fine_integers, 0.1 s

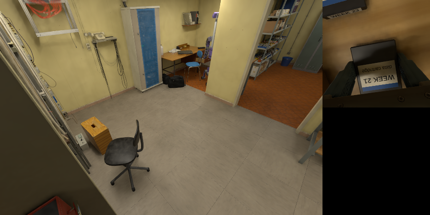R 482 115 19, 22 14 -96, 55 -84 0, 79. Base. Camera -3539 1548 1330, 81 -1 -59, -5 -100 -5
48171,11546,1864,-29134,-8732,-3942,7910,0,0,0

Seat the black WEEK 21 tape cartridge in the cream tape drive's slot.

48413,11699,2105,-29063,-8703,-4075,6963,0,2,0
